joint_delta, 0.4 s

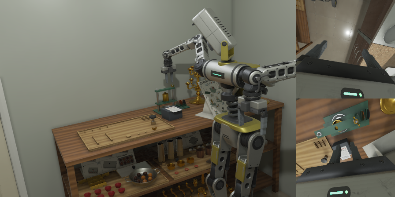R joints 46 135 -84 84 -56 69 39, 48 -683 255, -1 -1 -100, -100 7 1, 30. L joints 33 114 -30 118 110 -85 15, 286 442 299, 0 0 -100, 0 100 0, 110. Torso joints 487. Base. Camera 1091 1278 774, -38 -88 -28, -90 42 -9

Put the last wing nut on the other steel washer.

R506488524648433445484500 L501501500500501500499500 B500500500
